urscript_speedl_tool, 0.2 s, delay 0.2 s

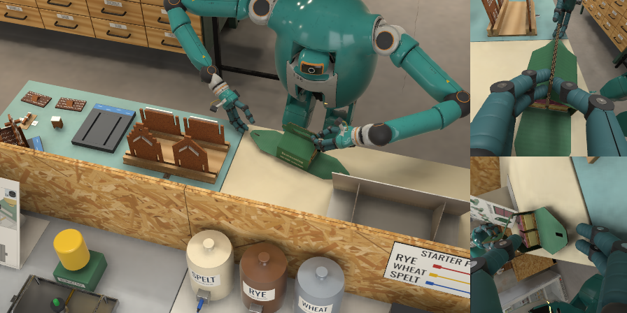R -4 1545 1492, 58 50 -64, -35 87 36, 70, tips 0 -44 145, 12 43 147, -12 43 146. L 231 1479 1351, -79 47 38, 43 0 90, 0, tips 0 11 144, 12 -4 145, -12 -6 144. Base. Camera 2454, -2 76 65, 100 3 0

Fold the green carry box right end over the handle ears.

speedl(in_tool([0.000, 0.000, 0.000, 0.00, 0.00, 0.00]), a=5) # right
rq_move(114) # right
set_thumb([0.000, 0.000, 0.000]) # right
set_index([0.000, 0.000, 0.000]) # right
set_middle([0.000, 0.000, 0.000]) # right
speedl(in_tool([0.000, 0.000, 0.000, 0.00, 0.00, 0.00]), a=5) # left
rq_move(255) # left
set_thumb([0.000, 0.025, 0.015]) # left
set_index([0.000, -0.015, 0.010]) # left
set_middle([0.000, -0.020, 0.010]) # left
set_base([0.000, 0.000, 0.00])
